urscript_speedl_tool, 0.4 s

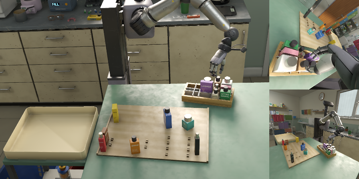R 333 963 1485, -1 100 0, -79 -1 -62, 29, tips 12 19 105, 20 60 105, 5 60 105, -8 34 55. Base. Camera 1102, -5 57 82, 100 8 0

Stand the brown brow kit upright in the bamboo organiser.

speedl(in_tool([-0.036, 0.196, -0.033, -0.03, -0.12, -0.68]), a=5)
rq_move(165)
set_thumb([0.000, 0.000, 0.000])
set_index([0.000, 0.000, 0.000])
set_middle([0.000, 0.000, 0.000])
set_ring([0.000, 0.000, 0.000])
set_base([0.000, 0.000, 0.000])
